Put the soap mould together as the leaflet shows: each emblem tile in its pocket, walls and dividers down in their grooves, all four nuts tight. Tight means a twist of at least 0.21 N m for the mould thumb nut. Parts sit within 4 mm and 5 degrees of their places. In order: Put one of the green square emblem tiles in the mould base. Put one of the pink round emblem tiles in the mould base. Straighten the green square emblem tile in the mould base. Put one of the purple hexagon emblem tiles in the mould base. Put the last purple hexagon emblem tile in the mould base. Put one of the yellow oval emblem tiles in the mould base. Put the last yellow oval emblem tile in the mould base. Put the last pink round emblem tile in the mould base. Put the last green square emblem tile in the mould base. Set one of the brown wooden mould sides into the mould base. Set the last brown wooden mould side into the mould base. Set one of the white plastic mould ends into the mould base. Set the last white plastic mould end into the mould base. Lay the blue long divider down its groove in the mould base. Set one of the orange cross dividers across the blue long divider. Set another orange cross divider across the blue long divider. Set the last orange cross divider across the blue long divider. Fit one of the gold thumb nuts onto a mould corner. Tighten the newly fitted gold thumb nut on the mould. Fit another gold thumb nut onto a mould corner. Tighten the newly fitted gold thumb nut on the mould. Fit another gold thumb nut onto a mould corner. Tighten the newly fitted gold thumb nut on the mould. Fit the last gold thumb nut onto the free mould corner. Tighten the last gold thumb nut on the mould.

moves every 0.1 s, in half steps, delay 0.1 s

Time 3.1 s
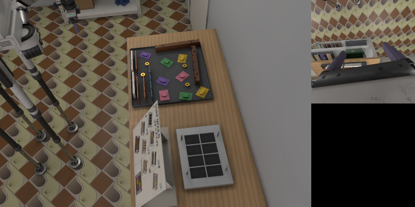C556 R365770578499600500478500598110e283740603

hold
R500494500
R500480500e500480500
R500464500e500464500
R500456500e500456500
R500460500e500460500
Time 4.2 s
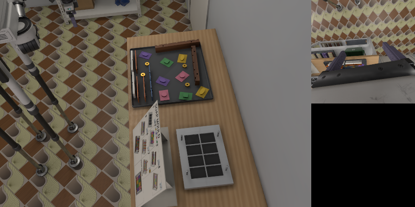C556 R365760578499600500478500598110e283729603

hold
B501499500
B503496500
B506491500
B510486500
B513482500
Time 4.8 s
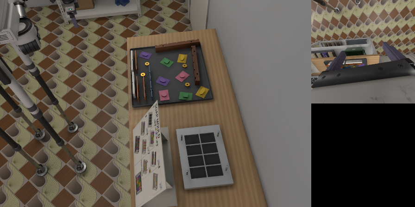C556 R367760576500600500478500598110e284729601

B516478500
B519474500
B521470500
B523467500
B526465500
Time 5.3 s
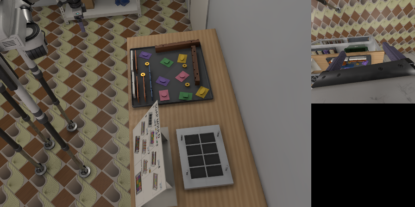C556 R378760567499600500478500598110e296729591

B528462501
B529460501
B530458500
B531457500
B532456500
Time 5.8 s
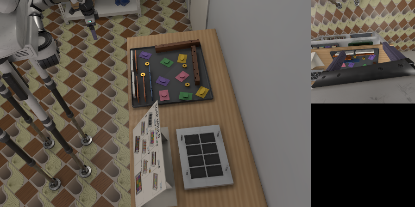C556 R399760548499600500478500598110e315729574

B532456500
B532456500
B531457500
B530458500
B529459500
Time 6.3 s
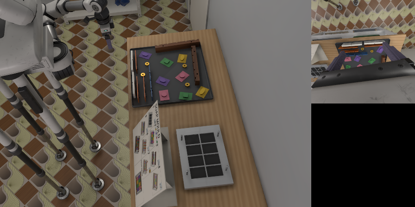C556 R422760529499600500478500597110e337729555

B528461501
B526464500
B524467500
B522470500
B520473500
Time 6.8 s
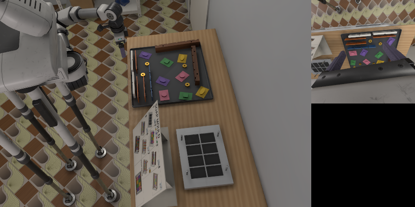C556 R438760514499600500478500597110e356729539

B517477500
B514481500
B510485500
B507489500
B504494500
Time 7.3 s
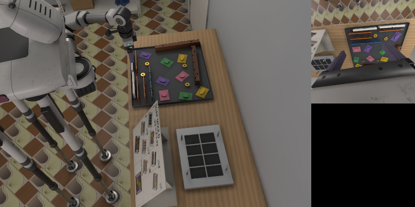C556 R449760505499600500478500597110e367729529

hold
hold
hold
hold
hold
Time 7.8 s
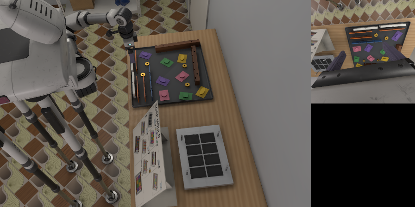C556 R450760504499600500478500597110e368729528

hold
hold
R500500500500500500460e494492497
R502500502500498500460e493480493
R503500505500494500460e492472490
R507500507500488500460e493470491
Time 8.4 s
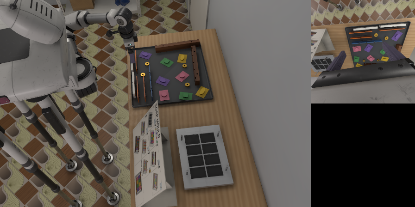C556 R451760504499600500477500597103e368727527

R512500512500482500460e494458487
R517500517500478500467e495450485
R519500522500474500500e502458488
R520498524500470500500
R520500524500470498500
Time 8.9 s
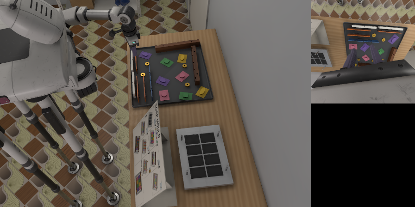C556 R454760508499600499461500592041e367716524

R520500524500470498500
R520500524500468500500
R522498524500468500500e519496507
R522500524500468500500e519500507
R520500524500470500500
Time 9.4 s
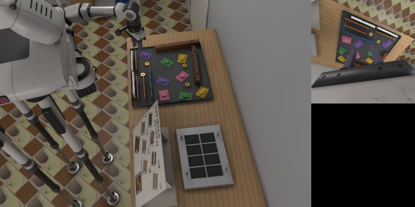C556 R460760514499600499436500576041e371713525

R520500524500470500500
R520500524500468498500
R520500524502468498500
R522500524502470500500
R522498524500470500500
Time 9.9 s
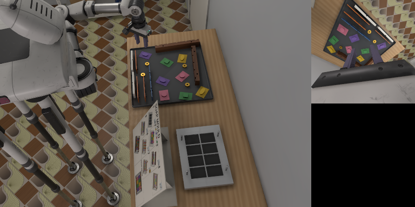C556 R465760521500600499416500554041e376711525

R520500524500468500500
R520500524500468500500
R520500524500470500500e519508509
R520500524500470498500e520520514
R522500524500468498500e520516512
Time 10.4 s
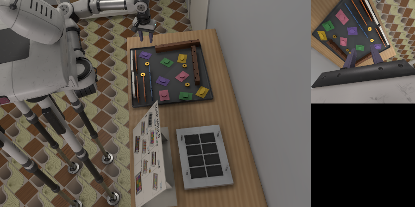C556 R470760527499600499405500530041e381710527

R522500524500468500500e521500506
R520500524500470500500
R520500524500470500500
R520500524500468500500
R520500524502468500500
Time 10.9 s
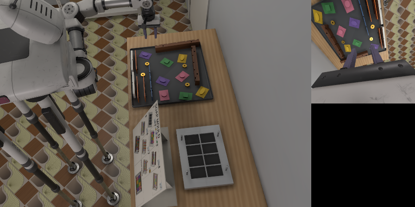C556 R476760533500600499400500502041e387710528

R522502524502470498500
R522510524500468498500
R520522524500468500500
R520536524500470500500
R522552524500470500500
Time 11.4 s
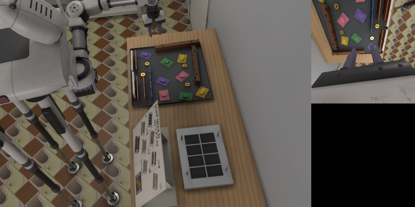C556 R482762540500600499405500469041e393710529

R522568526500468500500
R520582526500468498500
R520594524502470498500
R520602524502470500500
R520606524500470500500
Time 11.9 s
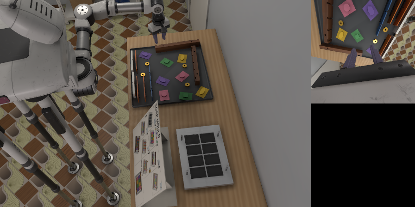C556 R488782547500600500418500443041e399718532

R518608523500472498500
R517602519500476498500
R513594517500478500500
R510580514502484500500
R508566510502488498500
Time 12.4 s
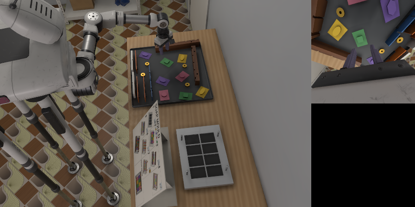C556 R493807552500600499433499426041e406732535

R505548505500492498500
R501534504500496500500
R502520500
R502510500
hold
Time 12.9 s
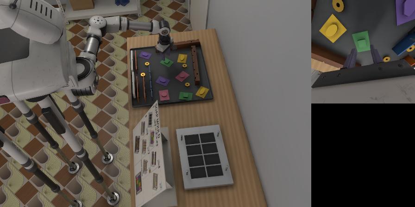C556 R494822554500600500439500421041e409738535

hold
hold
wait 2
R502514500
R504528501
R504540499500502500500
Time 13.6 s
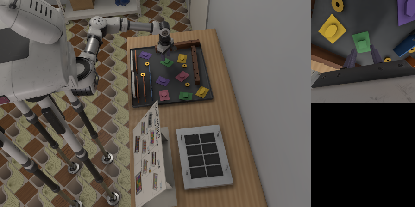C556 R494824554500600500439500421041e409739535

R504544499
R502534500
R500518502
R500508500
hold
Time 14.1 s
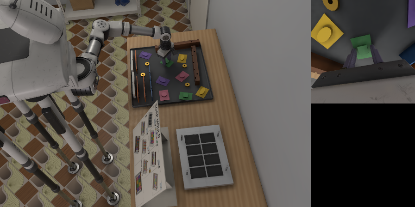C556 R495832554500600500438500421041e411744535

hold
R500498500500500500479
hold
R500500500
hold
hold
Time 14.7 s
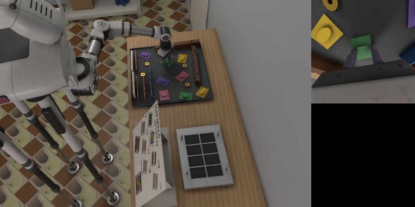C556 R495832554500600500438500421041e411744535

hold
hold
hold
R500492500500500500492
R500482500
R500458500
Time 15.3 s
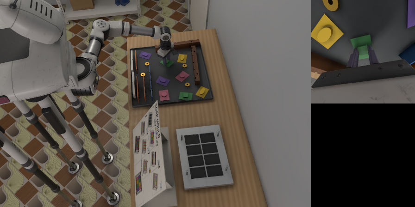C556 R495831554500600500438500421027e411744535

R500438498
R502424490
R504424478500498500500
R508438457500494500500
R514458433500490500500
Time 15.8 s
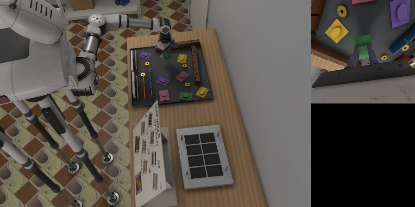C556 R496814551500600501439501420027e409735535

R519480412498488500500
R522494398498488500500
R523500392500488500500
R521500390500486500500
R523500390498486500500
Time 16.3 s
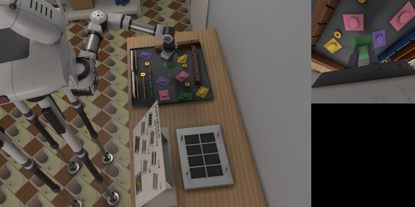C556 R501810525500600501449501414027e412728534

R523500390498486500500
R523500390498486500500
R521500390500486500500
R521500390500486500500
R523500390498486500500
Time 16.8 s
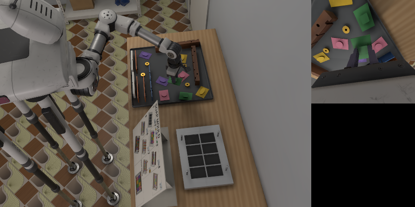C556 R506810496500600501461501408027e425726531

R523500390498486500500
R523500390498486500500
R521500390498486500500
R522500388498486500500
R524500388500486500500
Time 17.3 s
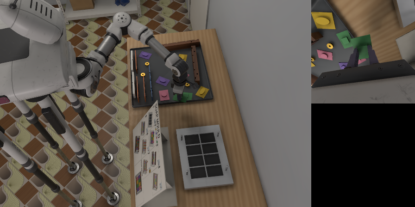C556 R512810466500600500473500404027e444725524

R523500390500486500500
R521500390498486500500
R521500390498486500500
R523500390500486500500
R523500390500486500500
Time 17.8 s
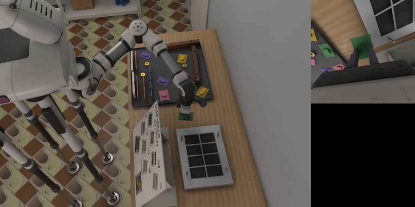C556 R518810436500600500486500401027e465726509

R521498390498486500500
R521498390498488498500
R521498392500488498500
R521500392500486500500
R520500398498486500500
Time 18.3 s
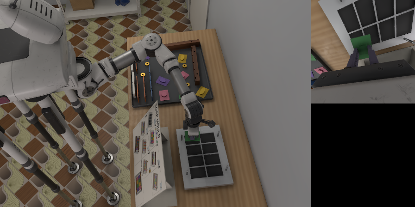C556 R524810407500600501499501400027e481728487

R518500408498488500500
R515502425500490500500
R512506443500492498500
R509522463
R506538479498498500500
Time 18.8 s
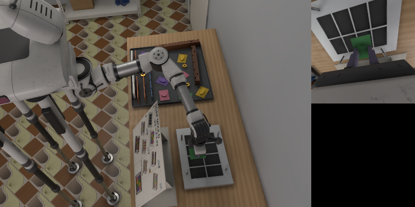C556 R528811387500600501509501400027e489731467

R502550490
R501550496
R500538500
R500520500
R500510502
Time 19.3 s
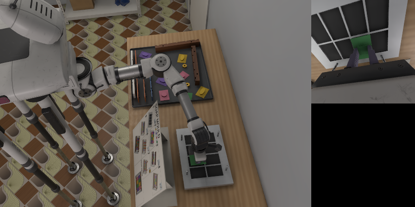C556 R529822385500600500509500400027e491738463

hold
hold
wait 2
R496504501
R491508505502502500500
R493516505
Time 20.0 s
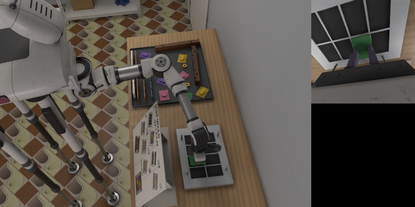C556 R528824385500600500509500400027e491738463

R498520502
R498520500
R500516500
R500512500
R500508500
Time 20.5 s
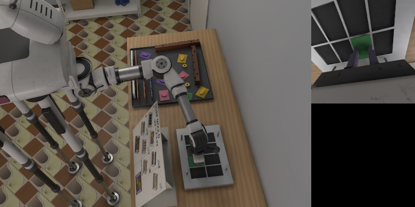C556 R527828385500600501508501400027e491740463

hold
hold
R500500500500500500500
hold
hold
hold
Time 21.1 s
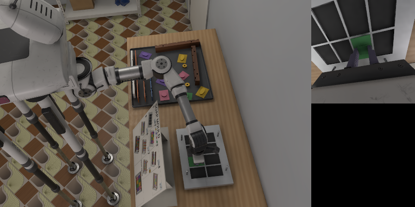C556 R527828385500600501509501400027e491740463

R502500500500500500515
R502500500500500500510
hold
hold
hold
R498494500
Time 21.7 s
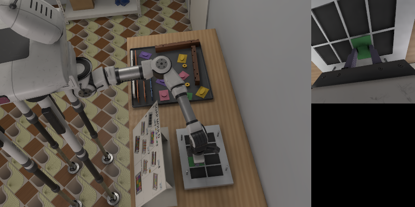C556 R527828385500600501509501400037e491740463

R498480500500500502500
R498456500
R500440502
R499436506498504500500
R495448517500508500508
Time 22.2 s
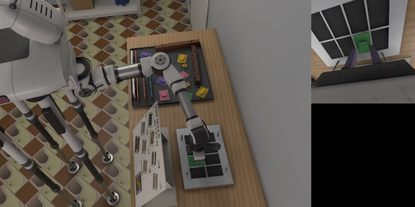C556 R527818386500600501508501400037e491736464

R492468535500514500500
R488486555500522500500
R483496574500530500500
R479500586502534500500
R478502592502536502500
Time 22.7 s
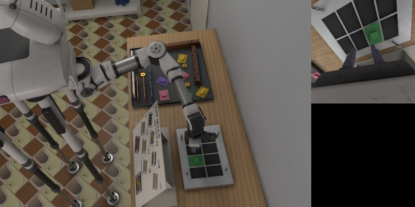C556 R524812399500600501489501401045e486730476

R476500593500538502500
R474500593500538500500
R472500592502538500500
R470502592502538500500
R470502592502538502500
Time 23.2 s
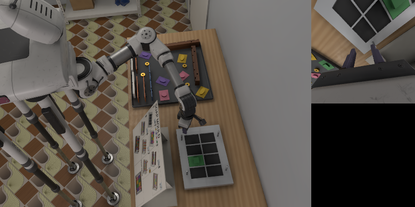C556 R517812424500600501455501411045e475728497

R470500592502538502500
R470500592500538500500
R468500592500538500500
R464500591502538502500
R464500591502538502500
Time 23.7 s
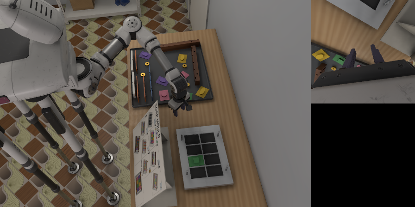C556 R508812449500600501426500432045e457726515

R464500589500538500500
R462500589500538500500
R460500588502538502500
R461500586502536502500
R462504581500534500500
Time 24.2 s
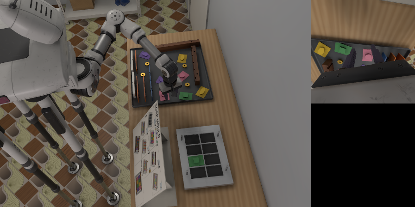C556 R498812473500600501407500462045e435724527

R465512571500530500500
R472524556502526502500
R481542541502518502500
R487554528500512500500
R493558515500506500500
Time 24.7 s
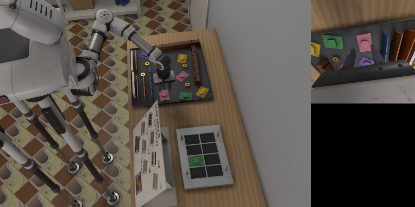C556 R491819488499600501401499485045e420726532

R497550506
R500534502
R500518500
hold
hold
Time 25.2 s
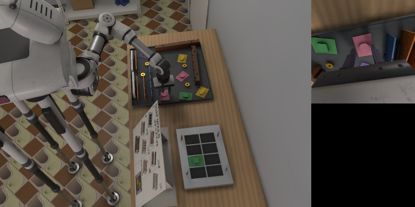C556 R490829489499600500401499487045e421732533

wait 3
R496508499500502498500
R494514499498504498500
R496516499
R498512500
R500508500
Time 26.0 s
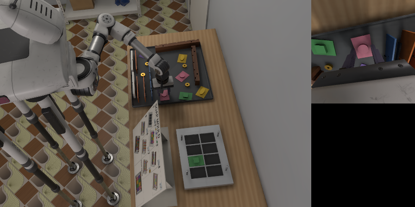C556 R489831489500600500401500488045e420733533

hold
hold
R500500500500500500479
hold
hold
hold
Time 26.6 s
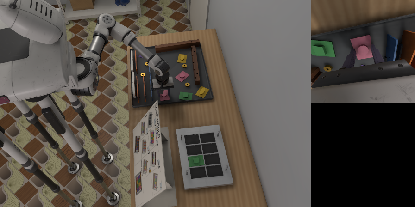C556 R489832489500600500401500488041e420734533

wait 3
R500500500500500500493
hold
hold
R500492500
R500480500
R500458500e488480500
R500438498e486470498
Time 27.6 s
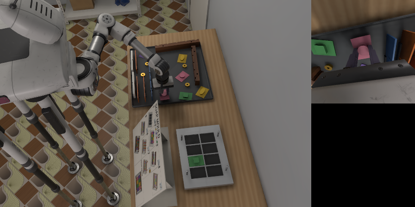C556 R489830489500600500401500488030e420733533

R504426490500496500500
R510424479500492500500
R519440459500486502500
R531460438500478502500
R542482420500470500500
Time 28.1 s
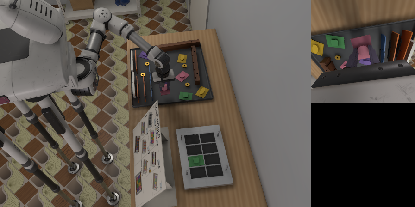C556 R492812485500600500402500482030e420723532

R547494407500466500500
R550500401498464500500
R550500399498462500500
R550500399500462500500
R550500399500462498500
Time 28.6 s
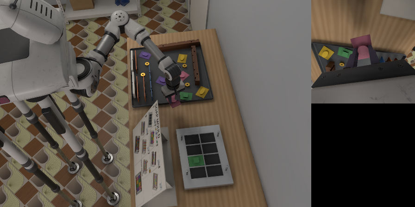C556 R503810463499600500410500456030e444723523

R550500399498462498500
R550500401498462500500
R550498401500464500500
R550498399500464500500
R550500399498462498500
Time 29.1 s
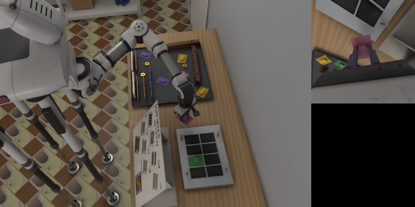C556 R517810434499600501434500425030e468725505

R550500401498462498500
R550498401500462500500
R550498399500464500500
R550500399498464500500
R550500401498462498500
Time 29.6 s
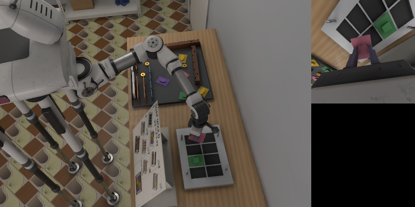C556 R531810407498600501464500407030e484728480

R549500403500462498500
R549498407500466500500
R543500416500470500500
R537502429500472498500
R527506448500480498500
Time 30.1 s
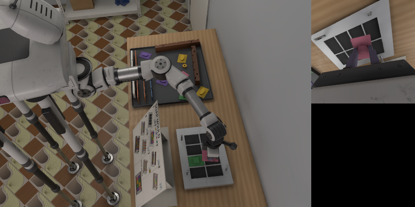C556 R543810381498600501496500400030e492734453

R520516465498486498500
R512536480498492498500
R508552491500496500500
R503560496
R502556500
